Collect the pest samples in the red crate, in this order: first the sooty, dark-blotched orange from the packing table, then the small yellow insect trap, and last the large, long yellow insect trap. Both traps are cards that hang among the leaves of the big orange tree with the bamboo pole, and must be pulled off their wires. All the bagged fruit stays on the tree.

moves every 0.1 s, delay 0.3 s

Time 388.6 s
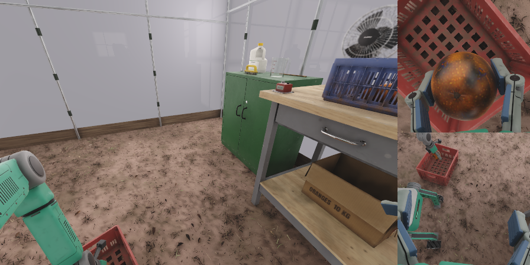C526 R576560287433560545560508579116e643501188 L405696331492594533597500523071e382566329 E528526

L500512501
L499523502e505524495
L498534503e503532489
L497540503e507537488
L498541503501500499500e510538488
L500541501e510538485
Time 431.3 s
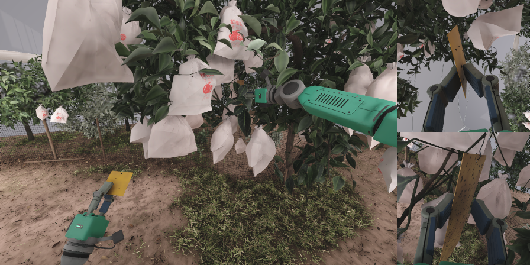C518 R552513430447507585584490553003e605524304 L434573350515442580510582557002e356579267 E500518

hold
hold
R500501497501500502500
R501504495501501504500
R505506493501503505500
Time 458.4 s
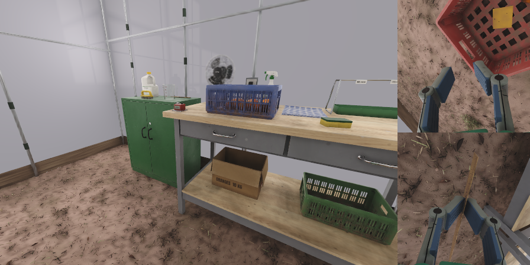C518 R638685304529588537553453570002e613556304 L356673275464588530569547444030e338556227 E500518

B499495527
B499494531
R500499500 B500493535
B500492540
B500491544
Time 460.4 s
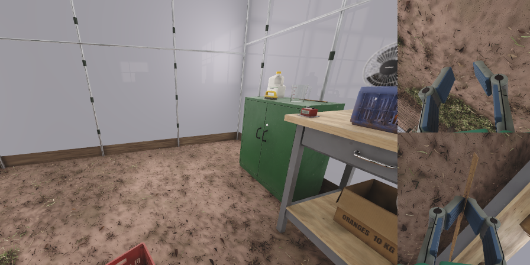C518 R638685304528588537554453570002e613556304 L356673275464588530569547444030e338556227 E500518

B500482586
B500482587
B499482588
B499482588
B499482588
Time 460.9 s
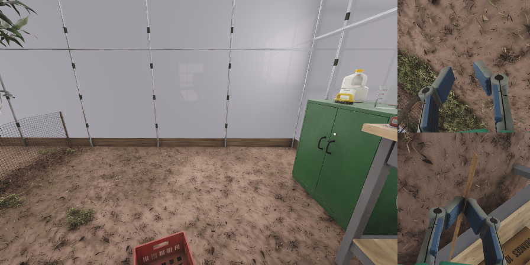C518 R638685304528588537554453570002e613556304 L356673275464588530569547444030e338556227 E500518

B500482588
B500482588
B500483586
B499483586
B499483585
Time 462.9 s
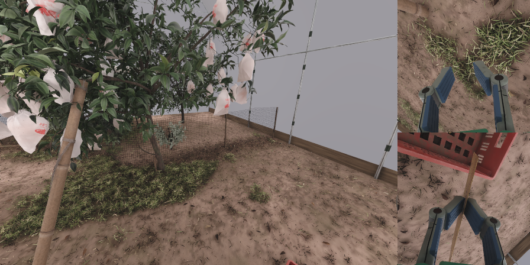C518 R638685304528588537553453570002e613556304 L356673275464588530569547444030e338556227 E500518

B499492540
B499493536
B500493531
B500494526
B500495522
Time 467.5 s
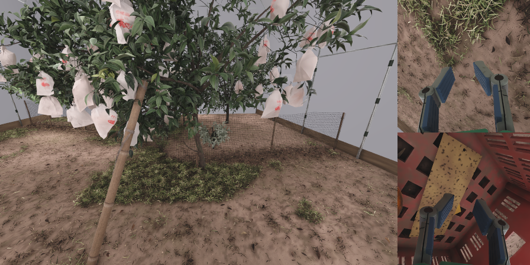C518 R631739312526588540549453573030e601607286 L356673275464588530569547444030e338556227 E500518

R498448497e507451527
R500446500e508449523
R500445500e507449519
R500445500e505448516
R501445501e505449512
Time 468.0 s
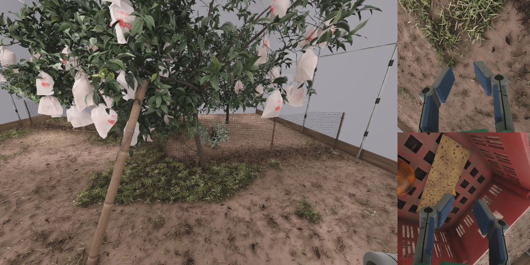C518 R628715308526588539548453574030e603582302 L356673275464588530569547444030e338556227 E500518

R501445501e504448509
R501446500e502449506
R501447500e502449502 Le500500500
R500450500e500451500
R500462501
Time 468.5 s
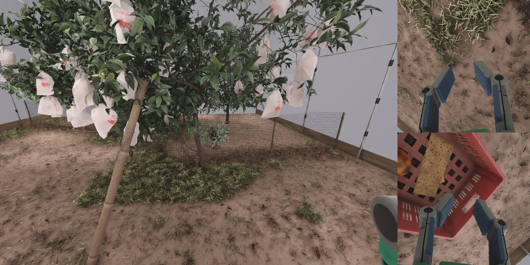C518 R628686308526588539548453574030e605554308 L356673275464588530569547444030e338556227 E500518

R501475501
R501488500
hold
hold
hold
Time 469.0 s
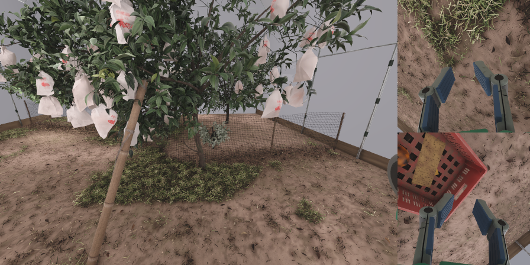C518 R629666308526588539548453574030e606536307 L356673275464588530569547444030e338556227 E500518

hold
hold
hold
hold
hold
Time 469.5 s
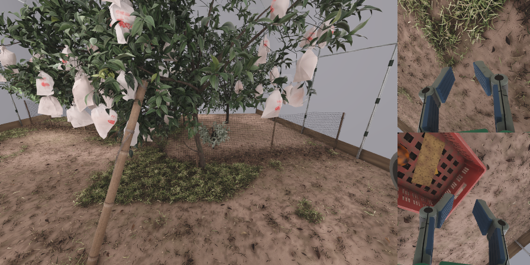C518 R628666308526588539548453574030e606536307 L356673275464588530569547444030e338556227 E500518

hold
hold
hold
hold
hold
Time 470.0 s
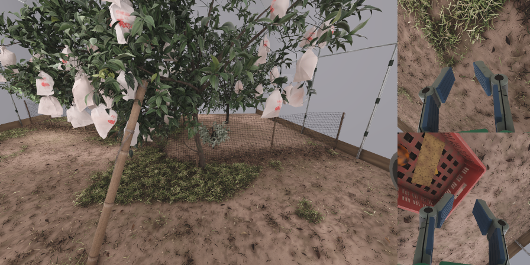C518 R628666308526588539548453574030e606536307 L356673275464588530569547444030e338556227 E500518

done
